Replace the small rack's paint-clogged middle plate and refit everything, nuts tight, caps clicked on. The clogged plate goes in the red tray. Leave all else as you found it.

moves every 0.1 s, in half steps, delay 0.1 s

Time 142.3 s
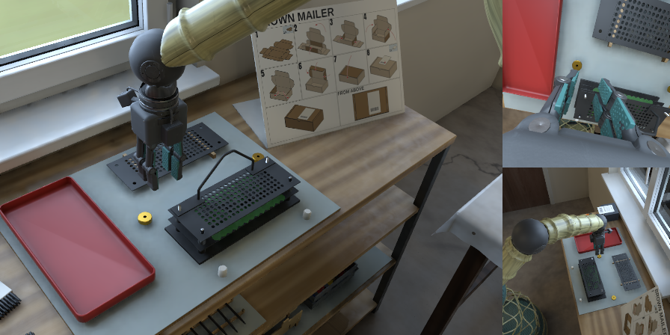C541 R476663431499600500582501557038e573537419

R578450530499606498500e542436434
R583462532499608498500e536444433
R582476533499608498500e524454430
R574486531499604498500e509464433
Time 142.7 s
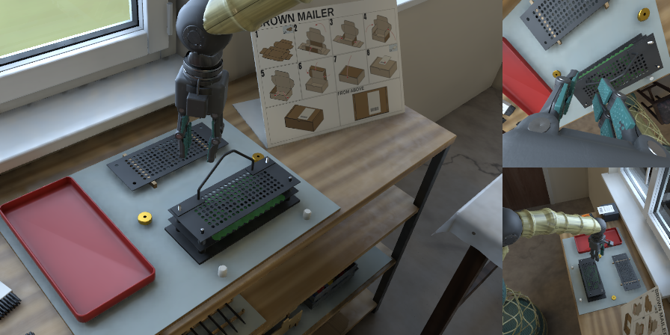C541 R494653438499600500598501478038e583523404

R555496522501586497500e497476445
R538504516501564497500
R520506507501534497500
hold
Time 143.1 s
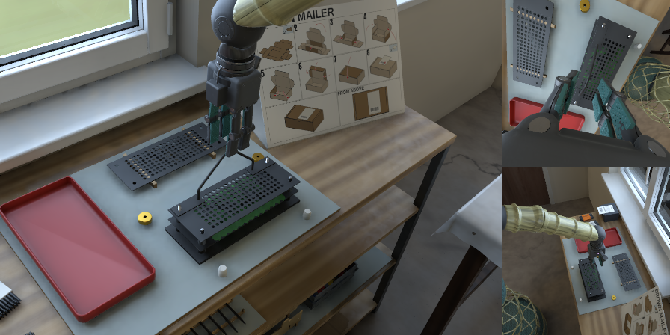C541 R505652443500600500569500428038e584517393

R500498500500500500500
hold
R500502500
R500512500
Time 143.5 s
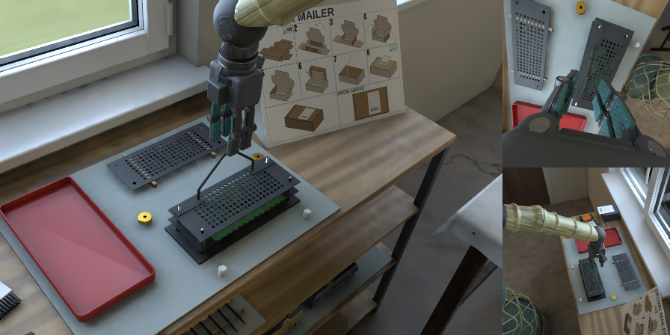C541 R505652443500600500568500427038e584517392

R500522500
R500532500
R500538500
R499532498
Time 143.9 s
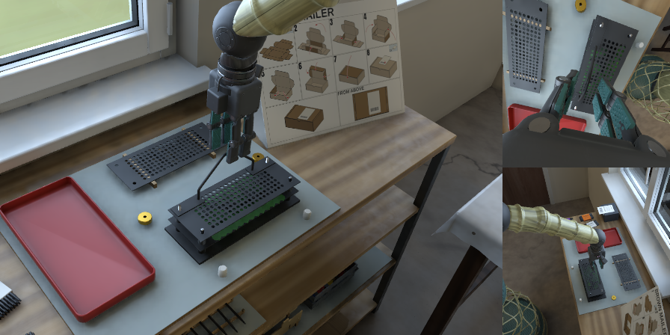C541 R505658443500600500568500427037e582519393

R501520497
R502512499
R500510500
R500506500
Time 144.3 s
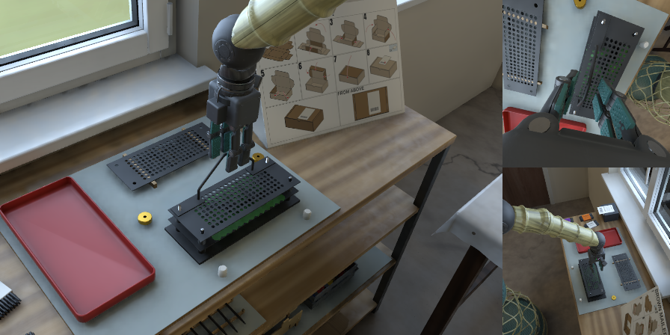C541 R505662443500600500568500427038e579521395

hold
hold
hold
hold
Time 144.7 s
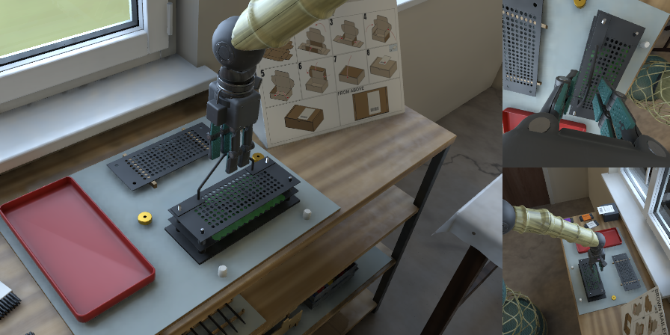C541 R506662443500600500568500427038e579521395

R500500500500500500463
hold
hold
hold
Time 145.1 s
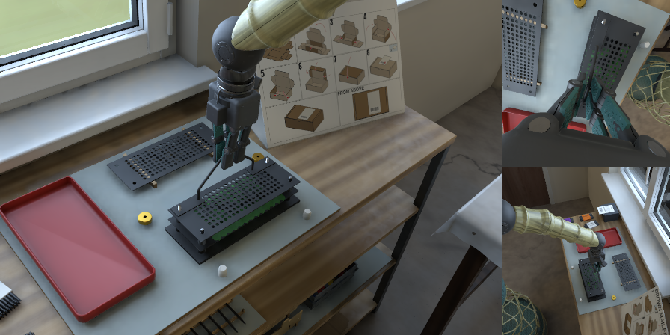C541 R506662443500600500568500427004e579521395

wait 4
R499490498
R499480498
R500468500
R498464501
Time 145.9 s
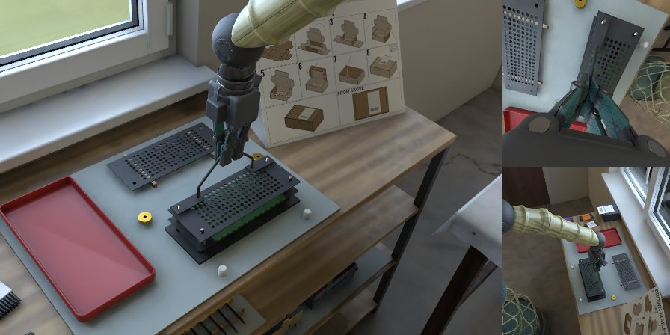C541 R505661443500600500568500427004e579520394

R482474517e504502507
R466492534e484518525
R453516548e465532535
R450534550e453542539
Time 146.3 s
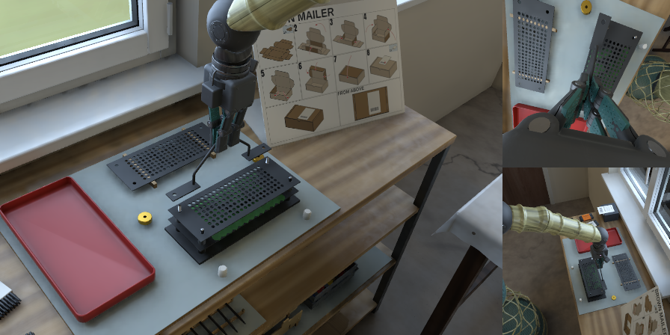C541 R502655447500600500568500427004e580521395

R457548542e453546539
R467558532e457544535
R480558518e466536525
R492552507e475526516
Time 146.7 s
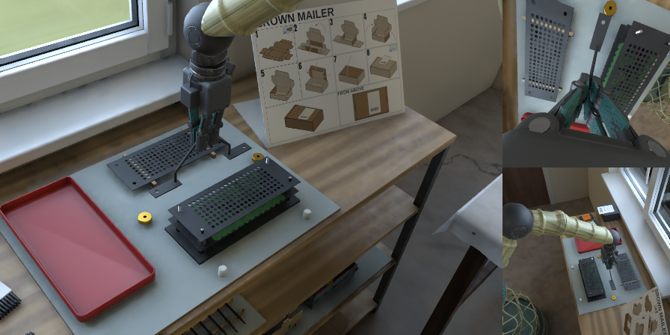C541 R492666456500600499568499427004e569530404

R498540501e483518511
R499530498e489514508
R499520498
R502512499
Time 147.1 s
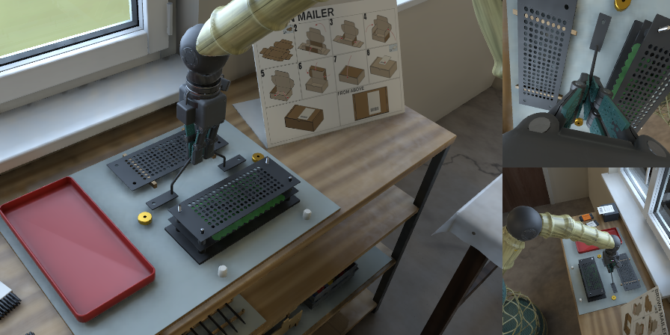C541 R491675457500600500568500427004e565535407

R502504499
hold
hold
R499500498500500500532
hold
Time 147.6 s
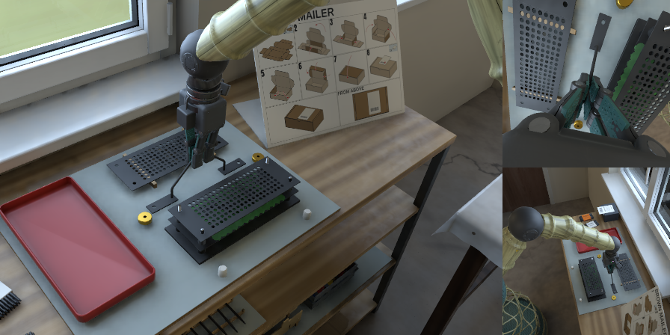C541 R491677457500600500568500427004e564536408

hold
hold
hold
hold
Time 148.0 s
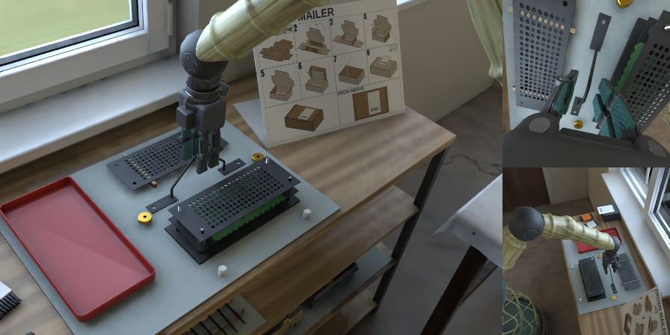C541 R491677457500600500568500427038e564536408

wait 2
R500488500500500500540
R500474500500500500540
R502458499500500500540
R504450495500500500540
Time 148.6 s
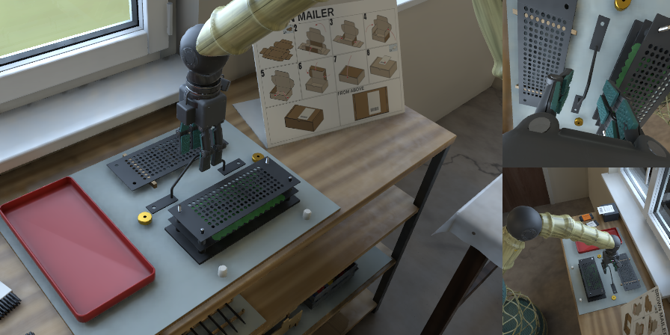C541 R491673457500600500568500427066e565535407

R522456477500500500534
R542470456e537460468
R557484442e540458465
R563498436e537460464
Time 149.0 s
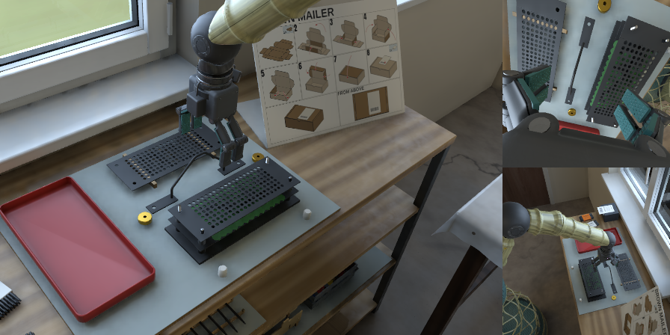C541 R498665451499600500568500427112e572528401

R558512439e529470470
R549518448e520480478
R534524466e508492489
R519524481e497502499
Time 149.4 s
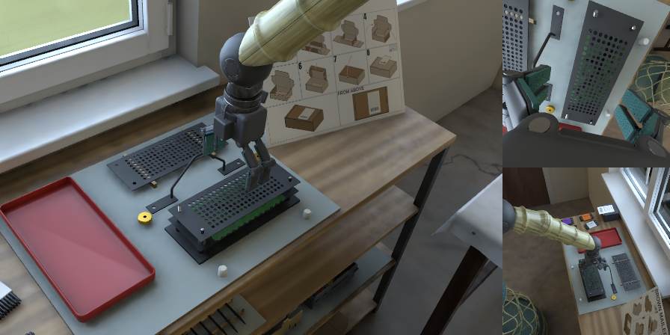C541 R510668438499600500568501427112e578521394

R507518492e495504503
R503506496e498502501
hold
hold
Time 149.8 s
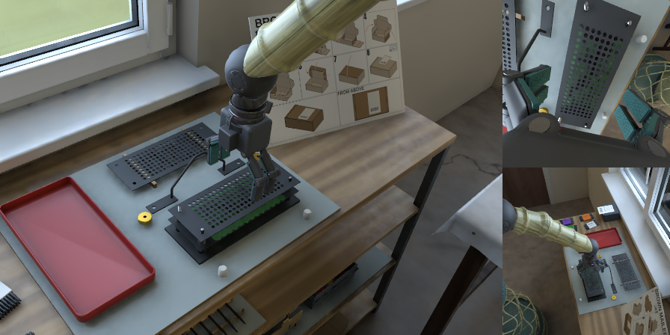C541 R511671437500600500568500427112e578521394

R497516499
R497534499
R497548499502500499500
R500550500e472524520
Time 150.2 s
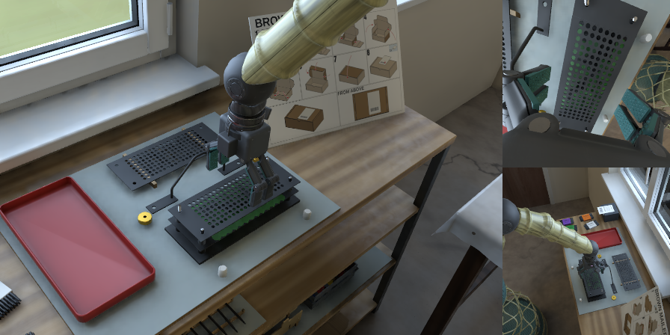C541 R511676437500600500568500427112e576523395

R500540500e481520519
R500528500e486514512
R499516498e490508507
R501510497e494504506
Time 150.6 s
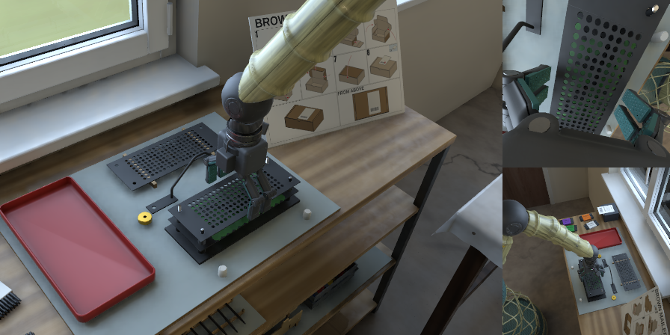C541 R511684437500600500568500427112e571527399

Re496502502
hold
hold
hold
hold
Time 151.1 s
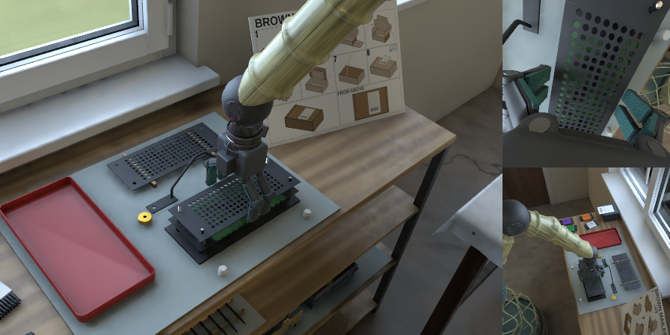C541 R511685436500600500568500427112e570528399

R500500500500500500460
R500500500500500500460
R500500500500500500460
R500500500500500500460
R499500498500500500490
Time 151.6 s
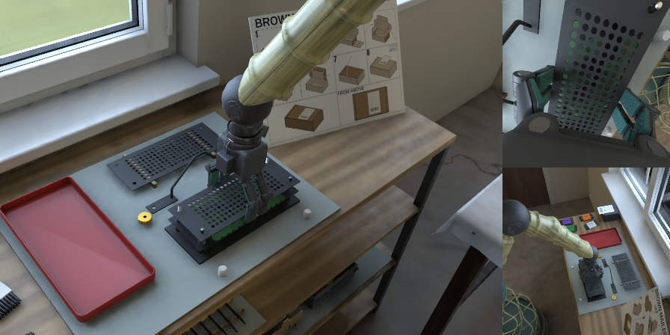C541 R511685436500600500568500427099e570528399

R499500498500500500490
R500500500500500500490
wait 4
R499486498
R499468498
R499448498
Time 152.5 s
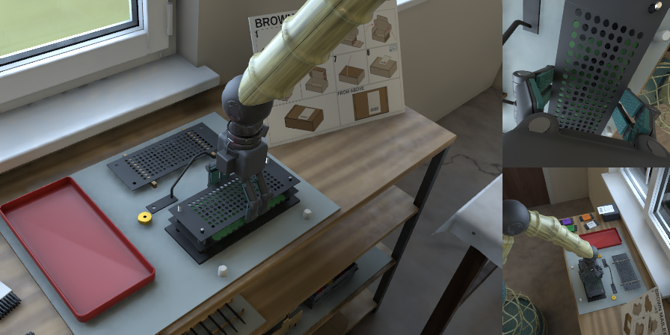C541 R511684436500600500568500427099e570527399

R497436495
R476444477
R451464456
R435482440
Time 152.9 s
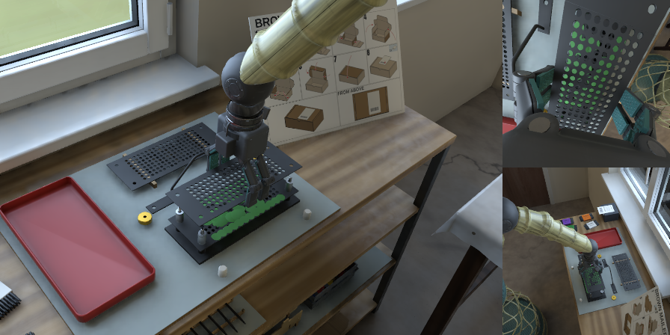C541 R509672434500600500568500427099e575522393

R427492433e463508461
R427496433
R427500433
R426504431
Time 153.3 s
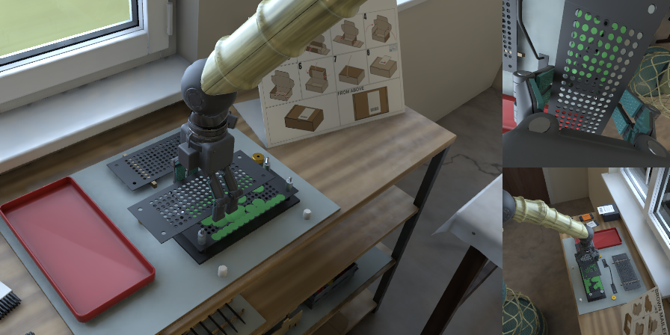C541 R494670421501600501568500427099e566523383

R426508431
R427512433e455526468
R428516434
R429522436
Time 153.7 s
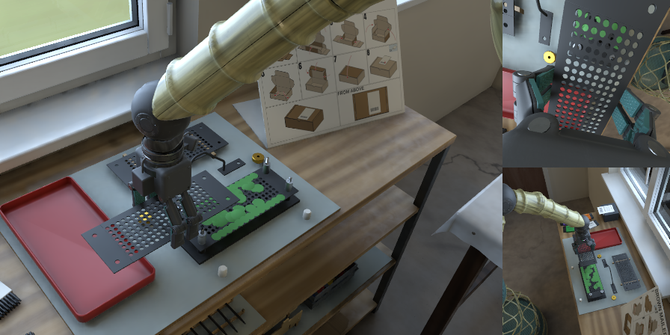C541 R478672406501600501568500427099e556528373

R433530436e454536482
R441540446e459538504
R452546458e462538518
R471542475e473532526
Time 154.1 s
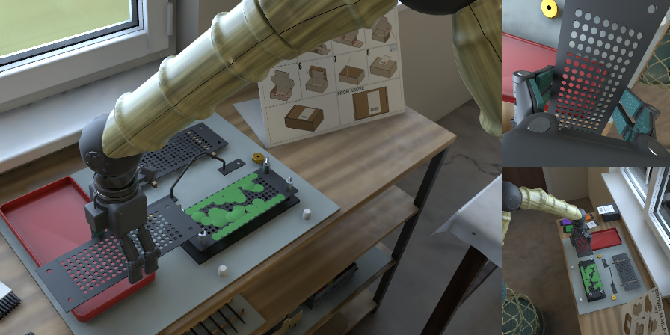C541 R463679392501600501568500427099e545536369

R487534489e482524521
R498518496
hold
hold
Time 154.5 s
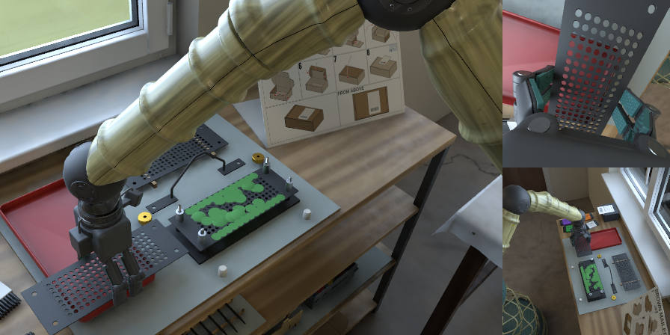C541 R459687388500600500568500427099e541542372

R502498499
hold
R500506500
R500520500
R500526500
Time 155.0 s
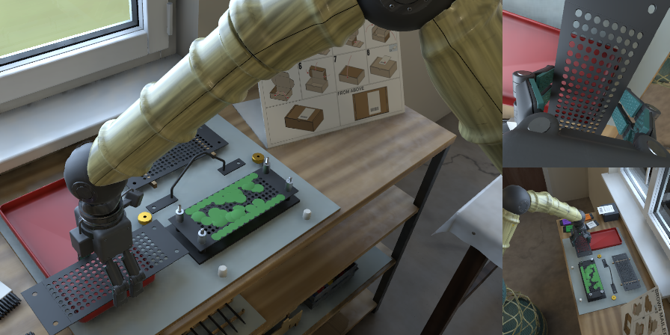C541 R459688388500600500568500427099e540542372

R500520500
R502508499
hold
R500498500
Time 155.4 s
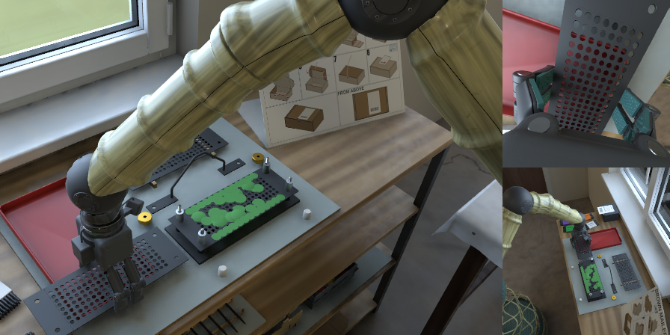C541 R459693388500600500568500427099e538544373

hold
hold
R502500499500500500513
hold
hold
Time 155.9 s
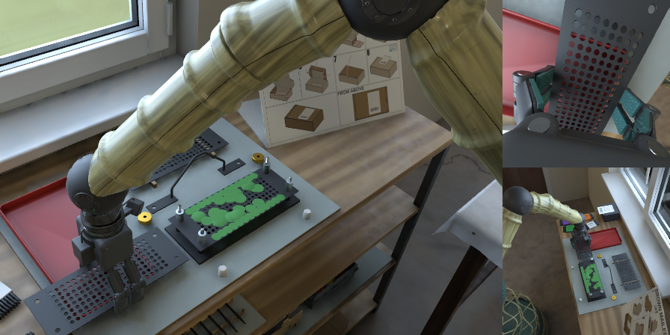C541 R459693388500600500568500427099e538544373

hold
R500494500
R500482500
R499468498
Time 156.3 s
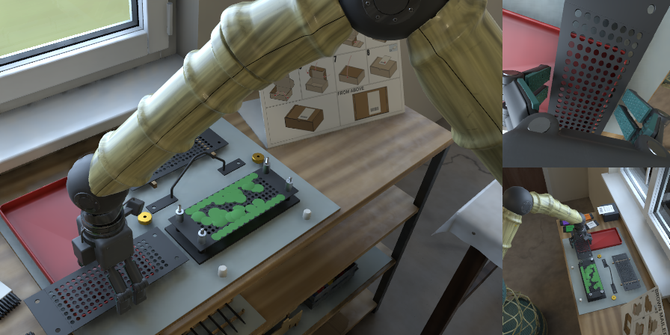C541 R459692388500600500568500427112e538544373

R499460498
R500468500
R500486500
R500498500
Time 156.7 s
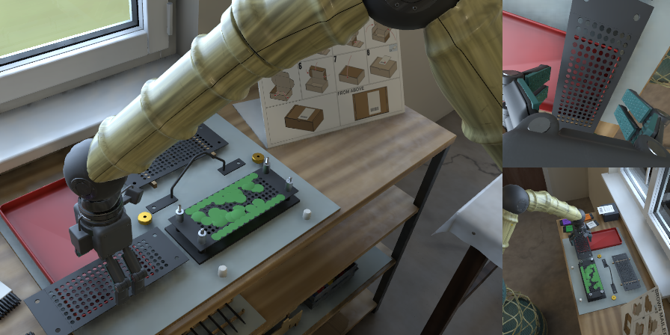C541 R459685388500600500568500427112e542540371

hold
hold
R506482503500492500460
R515466508500486500460
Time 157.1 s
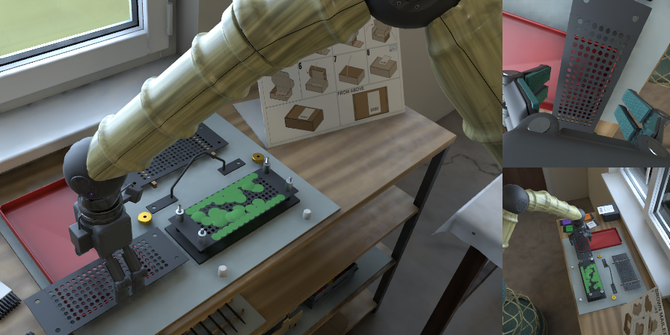C541 R459685388500600500568500427112e542540371

R537458521500484500460e543466529
R557460533500484500460
R571466543500484500460
R580474547499484498473
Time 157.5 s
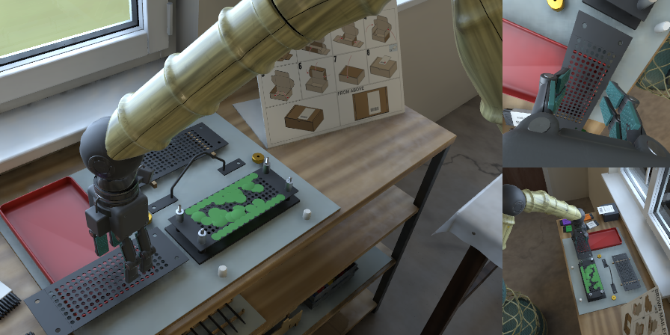C541 R466677393499600500576501435057e550533377

R583482548499484498500e562468546
R581490549500484500500e560472547
R575498546500484500500e552480542
R567500539501486497500e545486537
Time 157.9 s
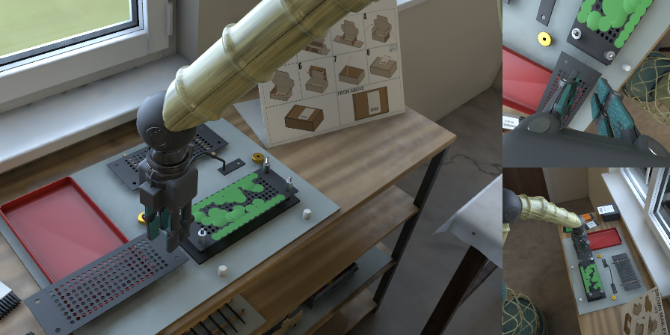C541 R484673403499600500584501445030e564526386

R552504529501486497500e534492529
R536506519500486500500
R517504511500490500500
hold
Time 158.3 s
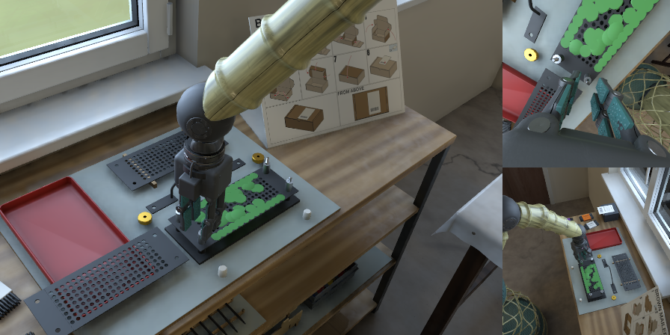C541 R496674410499600500589500455030e573524393

hold
hold
R498502501
R497508504
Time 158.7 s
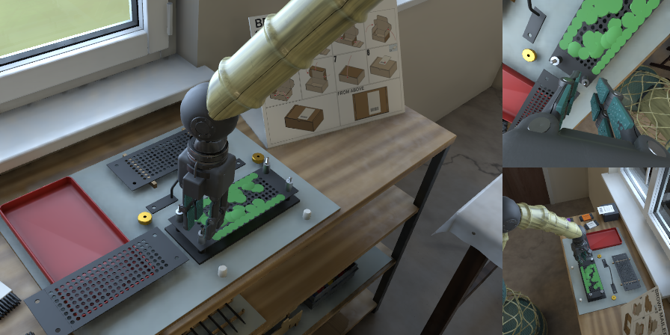C541 R496674411500600500590500457030e573524394

R497526504
R498540501
R500538500
R500526500
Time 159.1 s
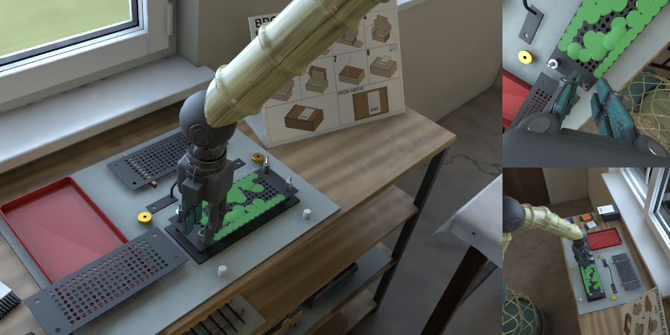C541 R496679411500600500590500457030e569526395

R502516499
R499510498
hold
hold
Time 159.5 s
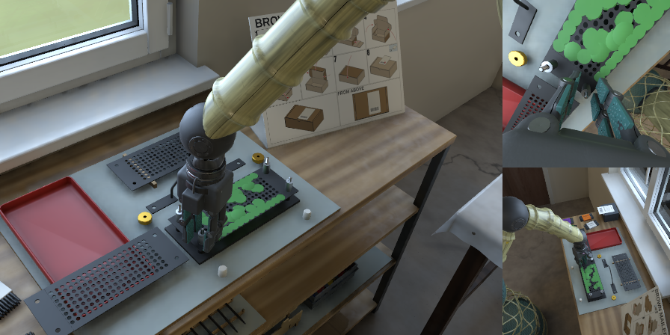C541 R496683411500600500590500457030e566528395

hold
hold
R500500500502500499477
hold
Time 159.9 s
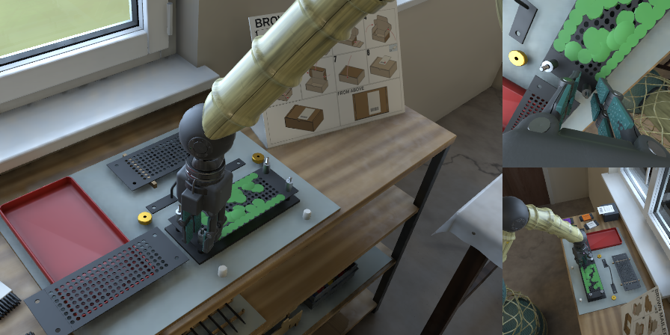C541 R496683411500600500590500457030e566528395

R500500500500500500500
hold
hold
R502498499500500500497
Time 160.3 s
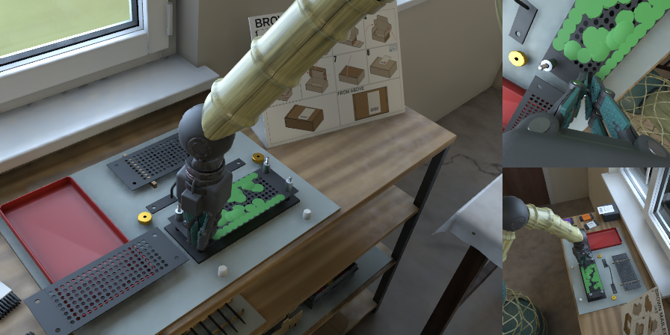C541 R496683411500600500590500457009e566528395

hold
R500500500
hold
R500496500
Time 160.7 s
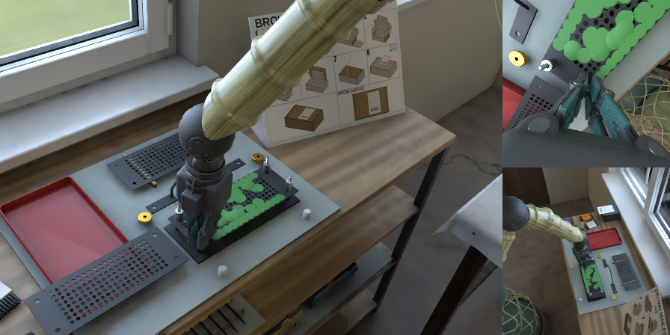C541 R496683411500600500590500457008e566528395

R502482499
R502462499e527482499
R502438499e541474496
R508430498e549468489
